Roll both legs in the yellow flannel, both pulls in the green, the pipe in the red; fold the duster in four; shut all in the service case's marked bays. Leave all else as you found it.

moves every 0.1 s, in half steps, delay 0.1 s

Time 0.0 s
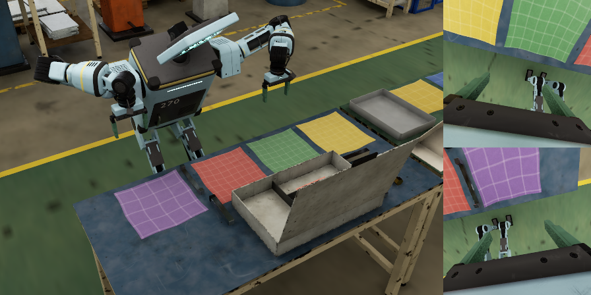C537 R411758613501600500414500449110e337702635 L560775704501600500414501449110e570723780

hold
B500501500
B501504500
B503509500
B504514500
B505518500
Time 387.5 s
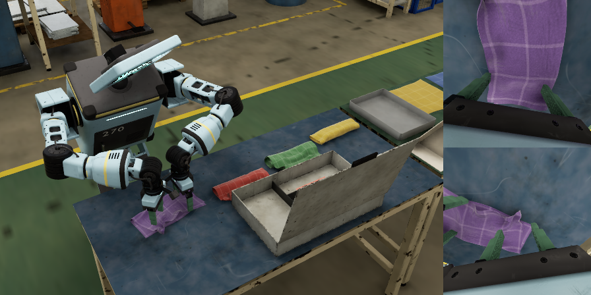C537 R441798537500600500476500403057e364739545 L461815574502600497448504585106e506737633

R505514498500520500500
R506518496500528500497
R508522497500532500500
R511522496500534500497e514506504
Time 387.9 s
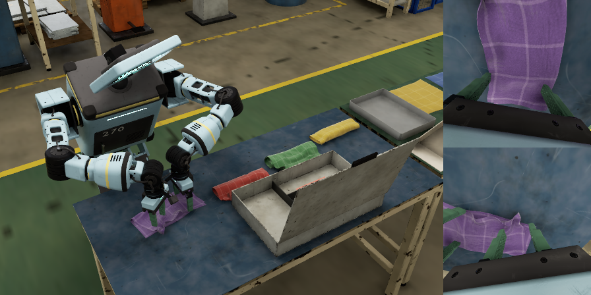C537 R442801536500600500460500409049e365741545 L461815574502600497448504585106e506737633

R511524496500534500500e515502505
R508524497500530500500e512508503
R505524498500524500500
R503522499500516500500
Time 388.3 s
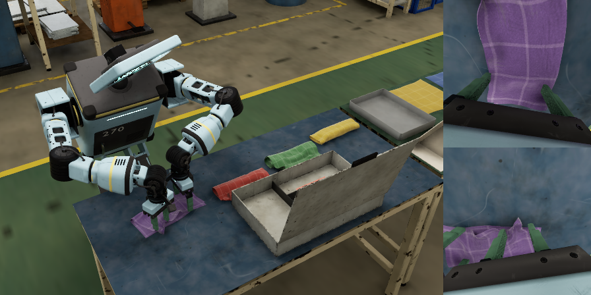C537 R444807536500600500439500421046e367742546 L461815574502600497448504585106e506737633

R503520499
R503518499
R502518501500500500500
R500520500
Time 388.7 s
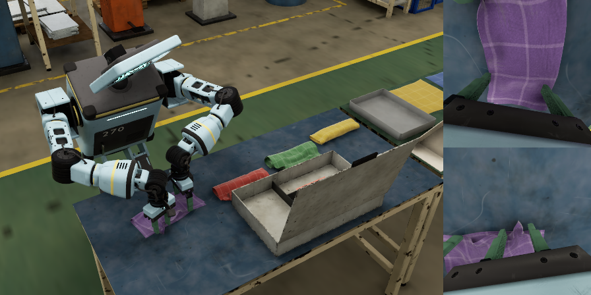C537 R444811536500600500435500424046e368745546 L461815574502600497448504585106e506737633

R500520500
R500516500
R500512500
R500508500
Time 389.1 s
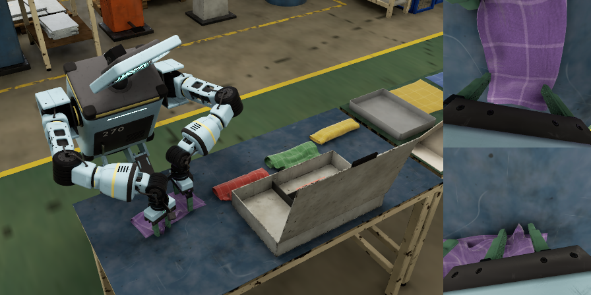C537 R444815536500600500435500424046e369747546 L461815574502600497448504585106e506737633

hold
hold
R500500500500500500492
hold
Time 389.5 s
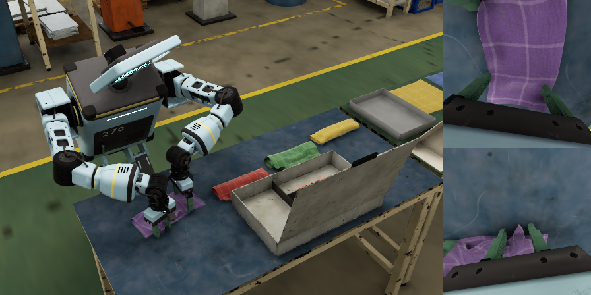C537 R444815536500600500435500424042e369748546 L461815574502600497448504585106e506737633

hold
hold
R501500498500500500494
hold
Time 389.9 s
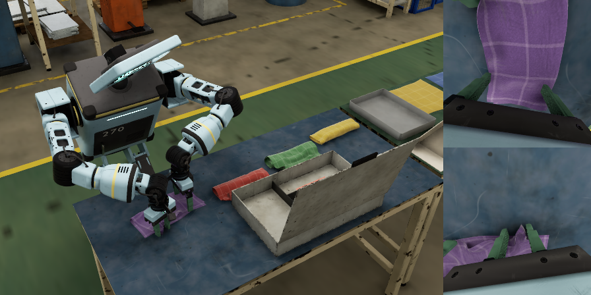C537 R444815536500600500435500424032e369748546 L461815574502600497448504585106e506737633

hold
R500502500500500500492
hold
R500500500
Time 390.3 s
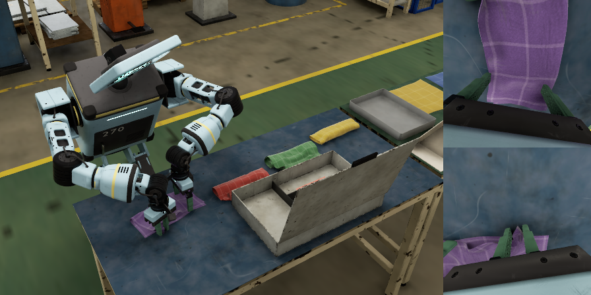C537 R444815536500600500435500424024e369748546 L461815574502600497448504585106e506737633

hold
R500500500500500500494
hold
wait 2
R500500500500500500494
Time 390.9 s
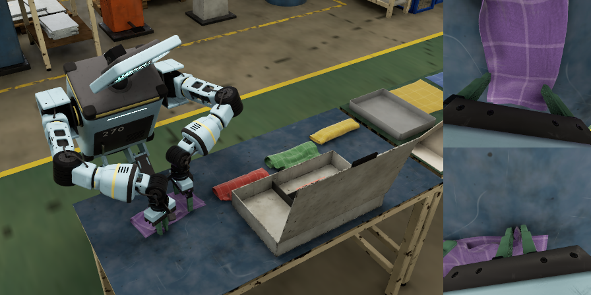C537 R444815536500600500435500424018e369748546 L461815574502600497448504585106e506737633

hold
hold
hold
R500500500500500500496
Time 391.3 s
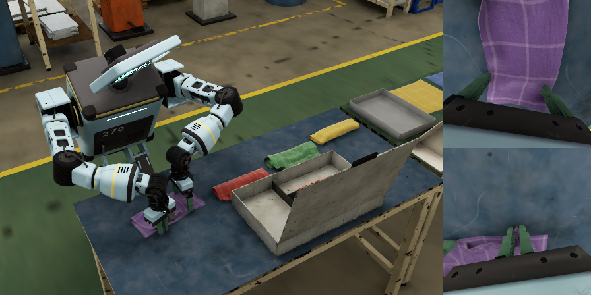C537 R444815536500600500435500424012e369748546 L461815574502600497448504585106e506737633

hold
hold
hold
R500500500500500500495
hold
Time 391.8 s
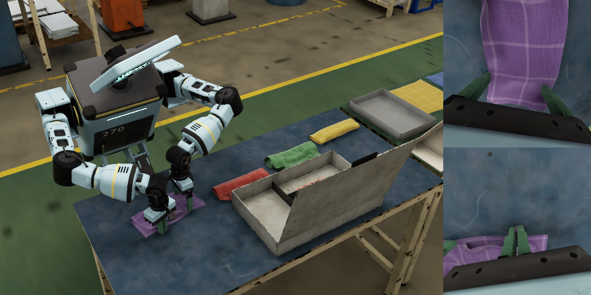C537 R444815536500600500435500424003e369748546 L461815574502600497448504585106e506737633

hold
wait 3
R498496499
R498490499
R496482500
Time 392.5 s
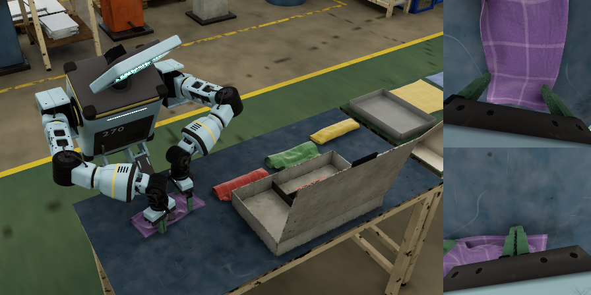C537 R444814536500600500435500424003e368747546 L461815574502600497448504585106e506737633

R491476500500502500500 L502504501
R488472501
R488474501500502500500
R484476506502504501500
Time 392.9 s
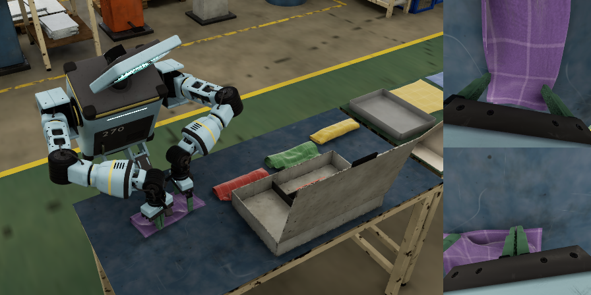C537 R442809536500600500434500425003e366745545 L461815574502600497448504585106e506737633

R480476511502506501500e478476495
R474476515500506500500e475474493
R470478519500508500500
R469484521500508500500
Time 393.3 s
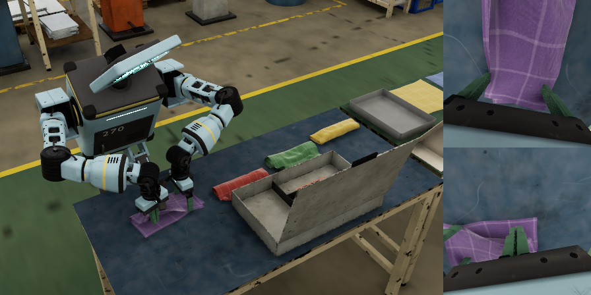C537 R437804539500600500431500428003e361741544 L461815574502600497448503585106e506737633

R472488518502508501500 L501504498
R474496515501510503500
R475500513500510500500
R476504514500510500500
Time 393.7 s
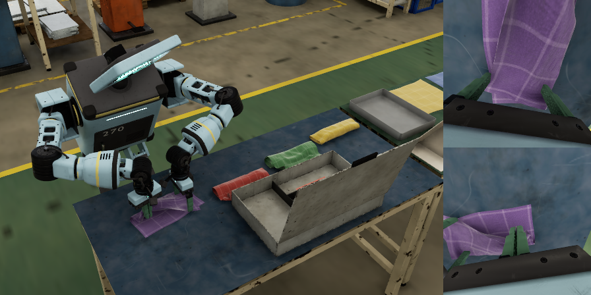C537 R431802543500600500426500433003e355739543 L461815574502600497448503585106e506737633

R478508510500512500500 L502504501498500499500
R482510507500510500500
R488510503502506501500
R495512498502504501500 L501504498
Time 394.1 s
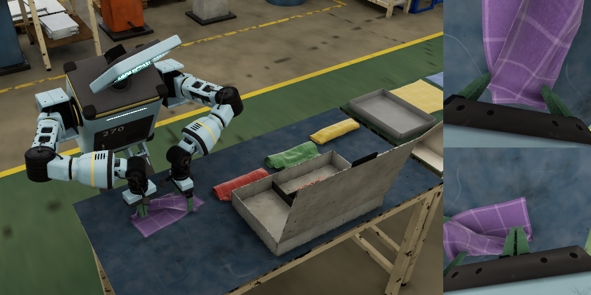C537 R426804545500600500421500439003e349740541 L461815574502600497448503585106e506737633

R500514491500504500500
R505516485
R508520482
R510520483500502500500
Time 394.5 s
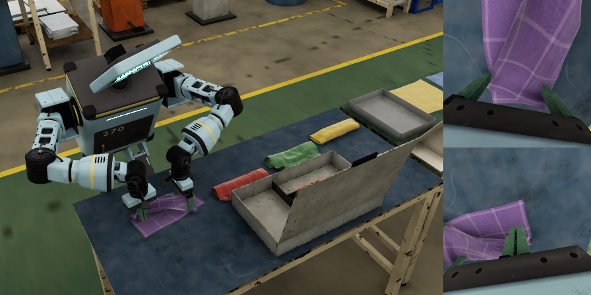C537 R427807542500600500420500440002e350742541 L461815574502600497448503585106e506737633

R510518483
R512516483
R512516483
R512516483
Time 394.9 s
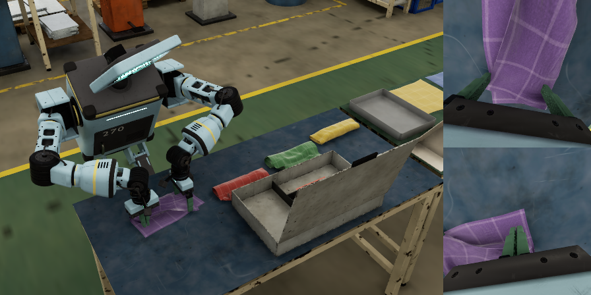C537 R429811539500600500420500441002e352744542 L461815574502600497448503585106e506737633

R513514486
R511510490
R509508491e510496502
Re508494501
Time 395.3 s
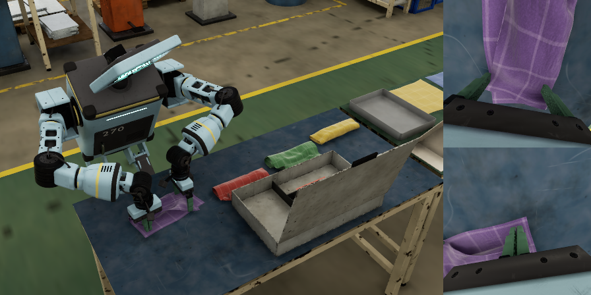C537 R431814536500600500420500441002e356745542 L461815574502600497448503585106e506737633

hold
hold
hold
R498500499500500500510 L500502500
R499502497500500500518 L500498500
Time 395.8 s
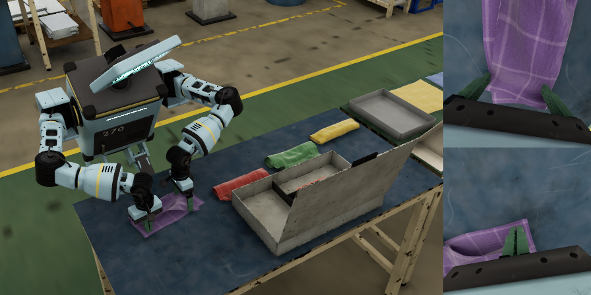C537 R431814536500600500420500441002e356745542 L461815574502600497448503585106e506737633

R497502497 L501494498
R496502498500500500512 L501490498498500499497
R496502498 L502486501
R497500497500500500504 L501484503500500500492
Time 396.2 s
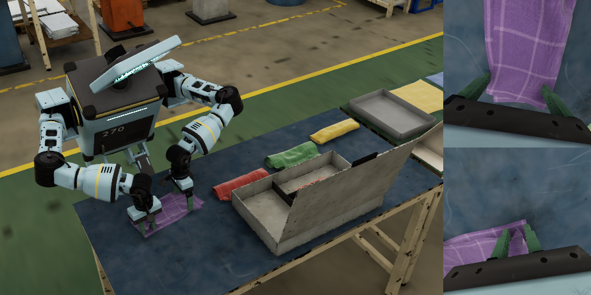C537 R431814535500600500420500440030e355745542 L462813574502600497448504585103e506737633

R498492495 L503482503
R498484495 L503482503500500500492
R497476497 L505480504
R497470497 L505478504500500500488
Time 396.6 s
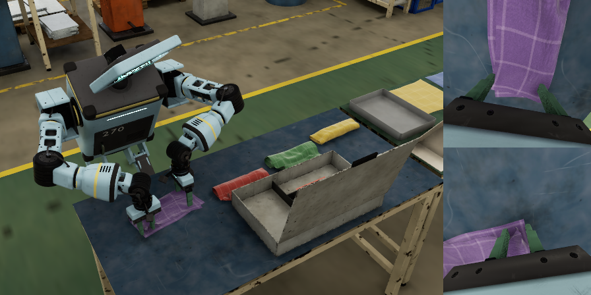C537 R430811534500600500420500440034e354744542 L462809575502600497448504585090e507734635

R494468499 L506476507502498501500
R489468504500500500503 L507474510502496501484e504480511
R487466510500500500503 L508472512502494501500
R485464515 L509468515502492501483
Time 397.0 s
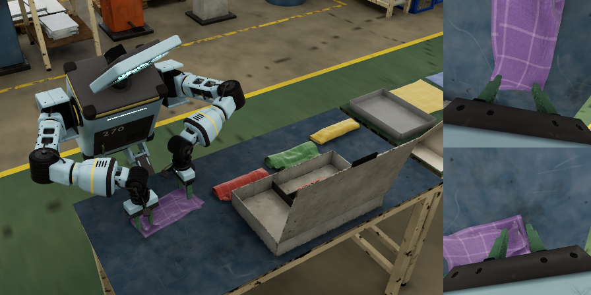C537 R429805534501600500420501440037e352741542 L464804577502600497446503584062e508732637

R482466516 L509470515504490502500
R485468515 L510472513504490502492
R488478512 L507480510504492502500
R491486509 L503486508
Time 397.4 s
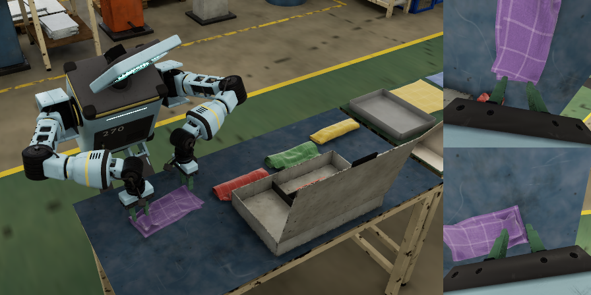C537 R425797538501600500420500440037e348737542 L465797580500600500440500580040e510728640

R496492505 L503494503500498500500
hold
hold
hold
R498500504 L501500498500502500500
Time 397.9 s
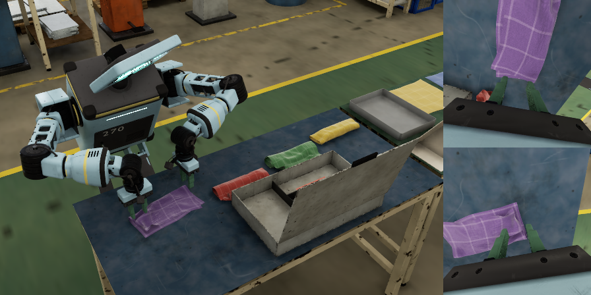C537 R424796539500600500420500440037e347736542 L466796580500600500439500579040e510728641

R497500507 L501500494500506500500
R494500513 L502500490501510503500
R492502518498498499500e494494499 L503500488501514503500
R491502525e493490501 L504502486500520500500
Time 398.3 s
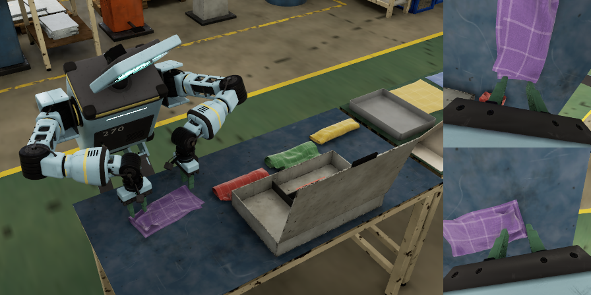C537 R423796541501600500420500440037e346736541 L466796579499600500445499584040e510729640

R490502528498498499500 L504502482500524500500
R488502532498498499500 L504502480501526503500
R489500535 L504500476501530503500
R489502539499498497500 L504502476499532502500e490504487
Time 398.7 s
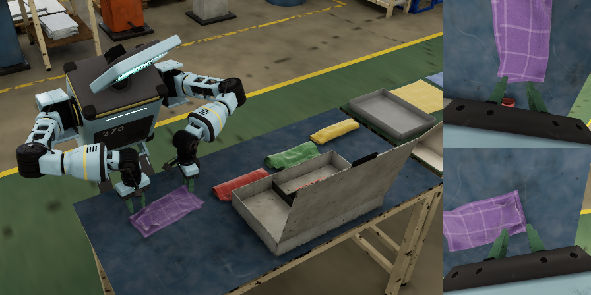C537 R421797548501600498421500439037e344735541 L467796574498600501463498593040e508731638

R489502539 L504502476499534502500e490504487
R490502537498498499500 L504502476501534503500e490508487
R490502537496498498503 L502502477501536503500e489512484
R493504536498498499500 L502504477499536502500e489512484
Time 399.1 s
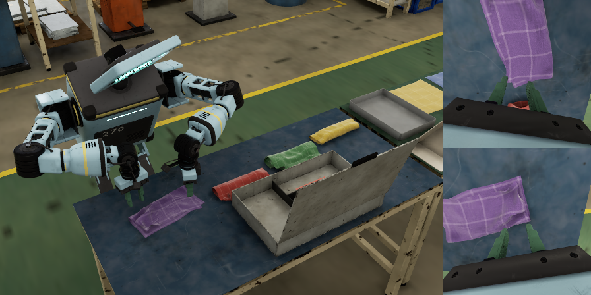C537 R419797556503600497422500438037e342735541 L468797570497600502485498599040e507732635

R495502535498498499500 L499502478499536502500e488508484
R497504531498498499500 L498502479501534503500e489508486
R499504526499498497500 L497504483501534503500e489508486
R504504519501498498500 L496504485499532502500
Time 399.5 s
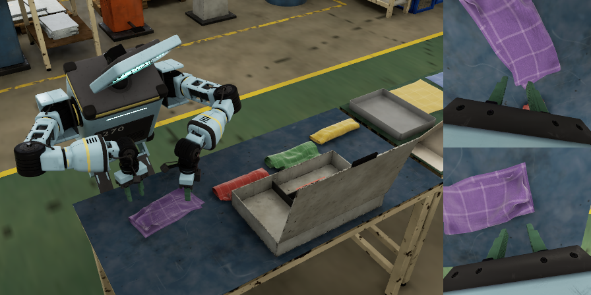C537 R418798563504600495422500437040e343734542 L468797565495600503512498599040e504734632

R508504517500498500500 L492504488499530502500
R513504515 L489504491499528502500
R517506512 L484506491499528502500
R521508512499498497500 L479508488501530503500
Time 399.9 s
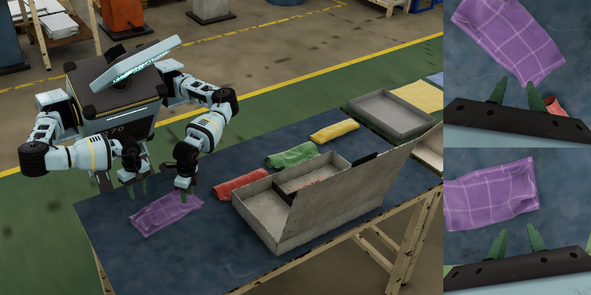C537 R420799566504600495423500436040e346734542 L466798562495600503535499594040e502736629

R527508514 L474510489502532501500
R529510517 L471512487501534503500
R529514517 L472512485499532502500
R529516517e536502507 L472514485499530502500e475506478
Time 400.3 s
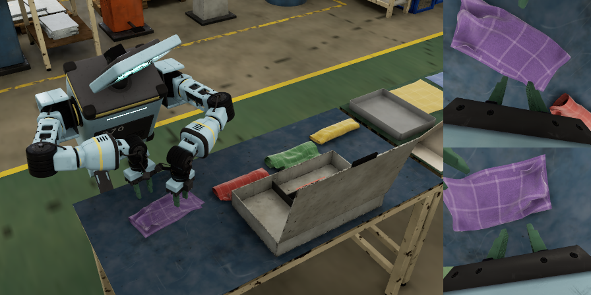C537 R427801570505600494424500435040e354736543 L460801559494600505559499581040e497739624

R528514517 L472516485499528502500e476506481
R526514516498500499500 L475514487499524502500
R523516512 L476514489501520503500
R517518510 L482516492502514501500
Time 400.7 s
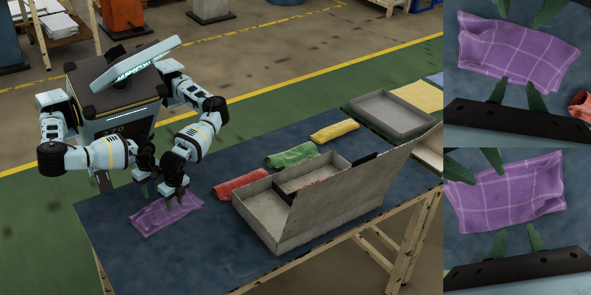C537 R432804573505600494424500435040e359736544 L455804556494600506572500569040e493740621

R515516506 L485516494500510500500
R509516504 L491518496
R505518502 L495520498
R504520500 L496520500
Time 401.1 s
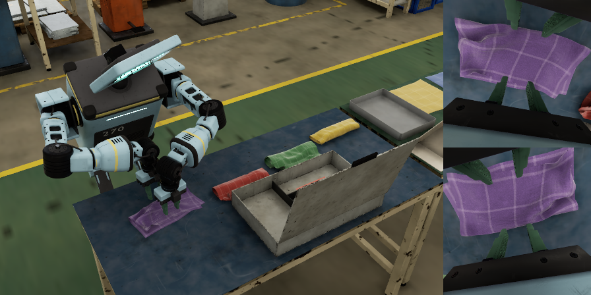C537 R434808575505600493424500435040e363738545 L452808555494600507576500565040e490743619

R504520500 L497520501
R504518502 L497518501
R502518501 L498518499
R501516498500498500500 L500516500
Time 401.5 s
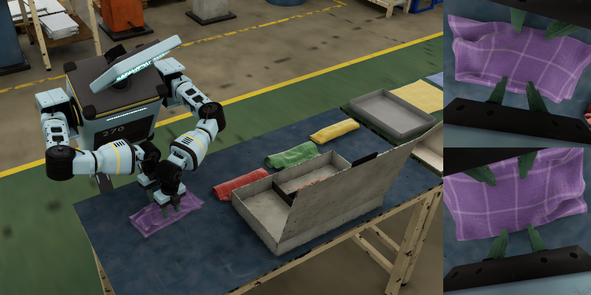C537 R435813575505600493424500435040e365742545 L451813555494600507576500565040e489746618

R500512500 L500512500
R500510500 L500510500
R500510500 L500510500
R500508500 L500508500
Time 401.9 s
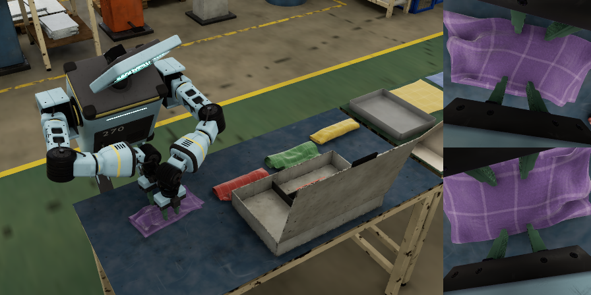C537 R435815574505600493424500435040e365743545 L451815555494600507576500565040e489748618

R500506500 L500506500
hold
hold
R500504500500500500494 L500506500500500500495
hold
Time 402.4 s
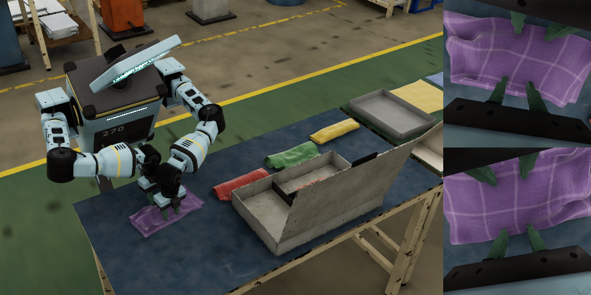C537 R435815575506600493424500435039e365743545 L451815555494600507576500565038e489748618

hold
hold
R500504500500500500496 L502506501502500501495
hold
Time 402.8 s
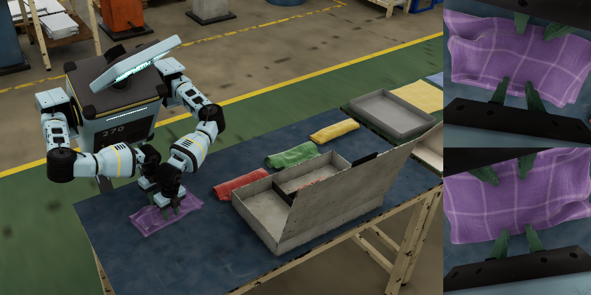C537 R435815575506600493424500435030e365743545 L451815555494600506576500565031e489748618

hold
hold
R500504500500500500495 L502506501501500498496
hold
hold
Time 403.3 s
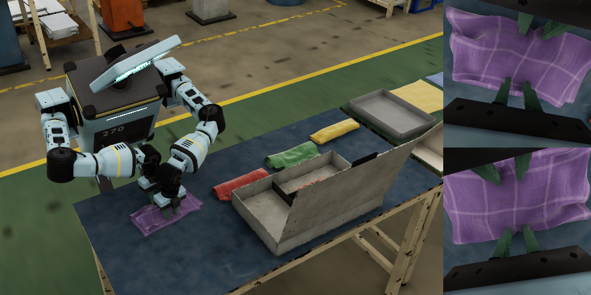C537 R435815575506600493424500435026e365743545 L451815555494600506576500565027e489748618

hold
R500504500502500501496 L502506501500500500494
hold
hold
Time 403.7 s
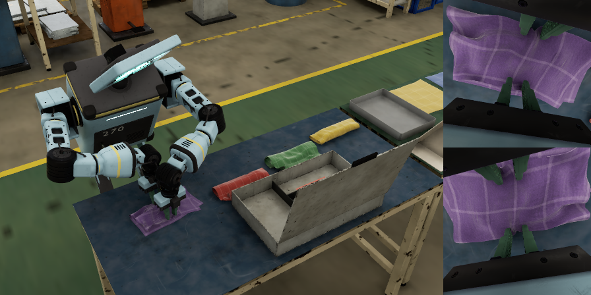C537 R435815575506600494424500435022e365743545 L451815555494600506576500565021e489748618

hold
R498504499500500500495 L502506501502500501496
Le498494499
hold
L500506500
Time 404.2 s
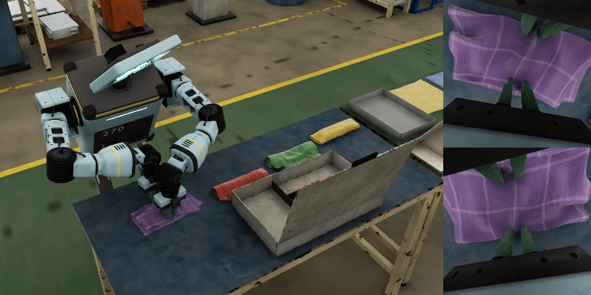C537 R435815575506600493424500435017e365743545 L451815555494600506576501565018e489747618

hold
R500506500500500500495 L500506500501500498494
hold
L502506501
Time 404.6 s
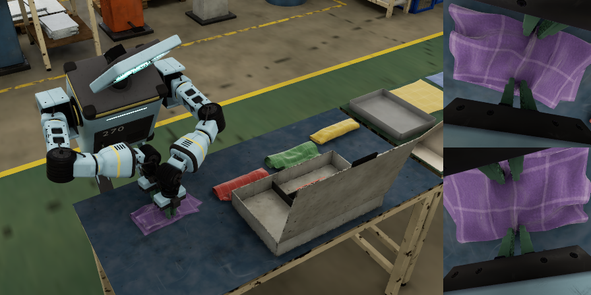C537 R435815575506600493424500435012e365743545 L451815555495600506576500565013e489747618

hold
R500506500500500500497 L502506501500500500497
R500506500500500500497 L502506501500500500497
hold
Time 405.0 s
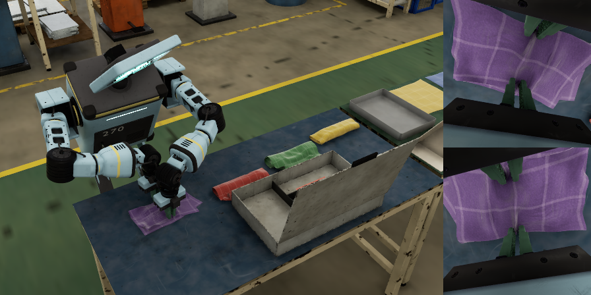C537 R435815575506600493424500435009e365743545 L451815555495600506576500565010e489747618

hold
R498506499502500501497 L502506501502500501496
hold
R500506500500500500504 L500506500500500500504
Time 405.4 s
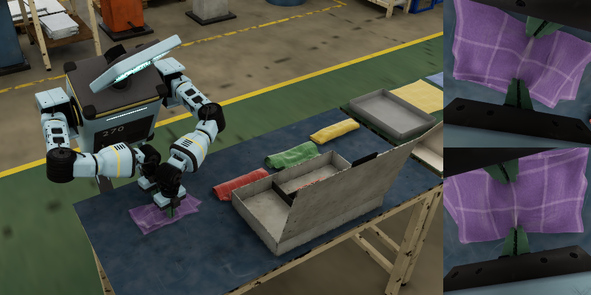C537 R435815574506600493424500435004e365743545 L451815555494600507576500565004e489747618

hold
R498506499502500501495 L502506501500500500495
hold
hold
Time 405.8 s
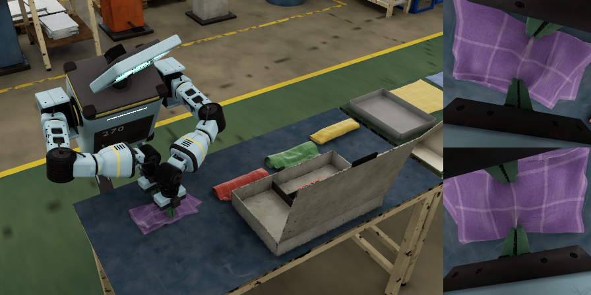C537 R435815574506600494424501435002e364744545 L451815555494600506576501565002e489747618

hold
hold
L501506498
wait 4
R499502502 L500502500
R499496502 L500496500
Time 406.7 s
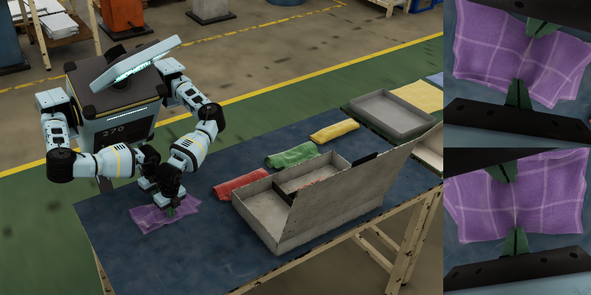C537 R435815574506600494424501435002e364744545 L451815555494600506576500565002e489747618

R500488500500500500500 L500490500
R500482500 L500482500
R500480500 L500478500
R500480500e501480503 L503478499
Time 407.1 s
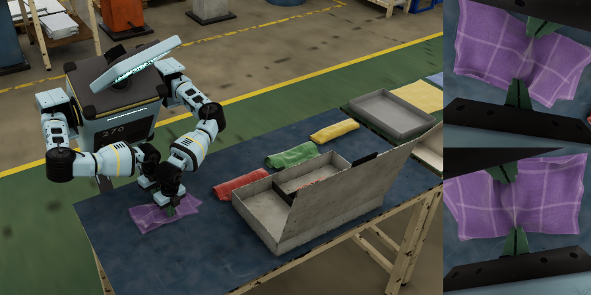C537 R435813575506600494424501435002e364742545 L451812555494600506576500565002e490745618

R500484500e503480503 L503484499
R500488500e498494499 L500490500
Re498500499
L500498500
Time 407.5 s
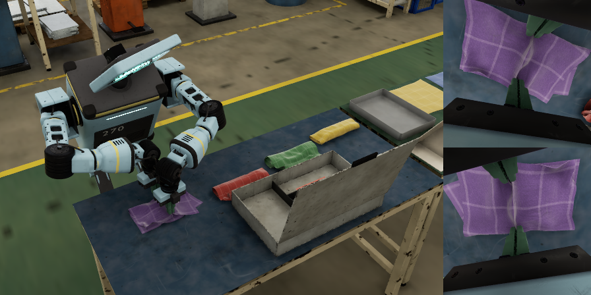C537 R435810575506600494424501435002e364740545 L451809555494600506576501565002e490744619

L501496498
hold
hold
hold
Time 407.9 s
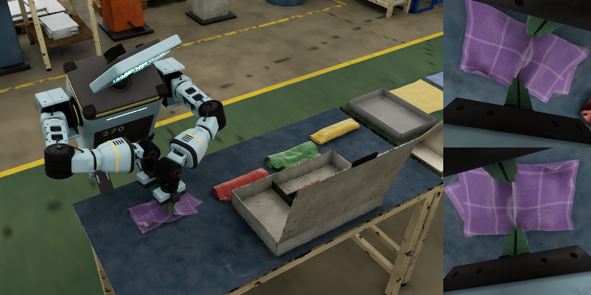C537 R435809575506600494424500435002e364739545 L451809555494600506576500565002e490744619

R500502500 L500504500
R500508500 L500508500
R500514500 L500516500
R500518500 L500520500
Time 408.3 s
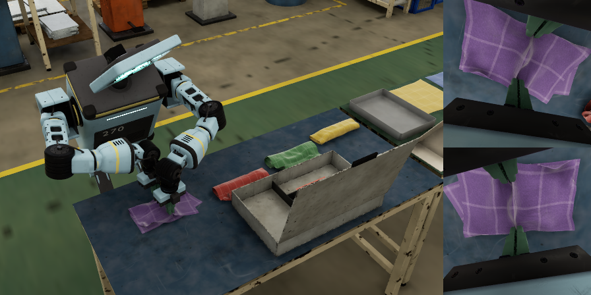C537 R435810575506600494424500435002e364740545 L451810555494600506576500565002e490744619

R500518500 L500522500
R500518500 L500520500
R500514500 L500516500
R500510500 L500512500500500500510
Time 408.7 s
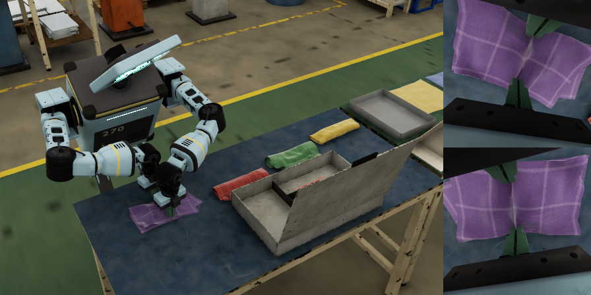C537 R435815575506600494424500435002e365742545 L451815555494600506576500565002e489747618

L500506500500500500508
L500506500
L500506500500500500497
hold
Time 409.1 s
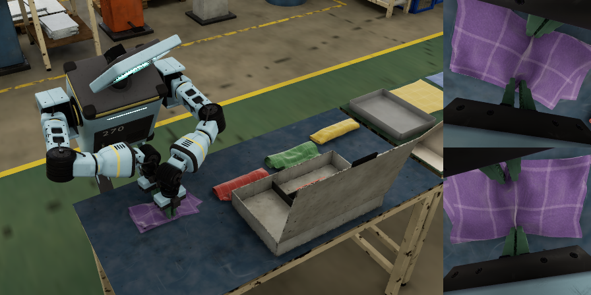C537 R435815575506600494424500435002e365743545 L451815555494600506576500565006e489747618

L500506500502500501505
hold
hold
hold
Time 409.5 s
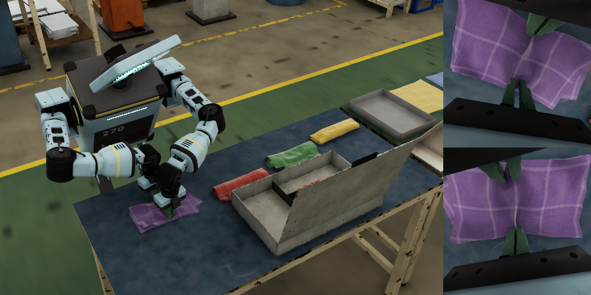C537 R435815575506600494424500435002e365743545 L451815555494600507576500565010e489747618

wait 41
L499506502500500500509
hold
hold
hold
L500506500500500500510
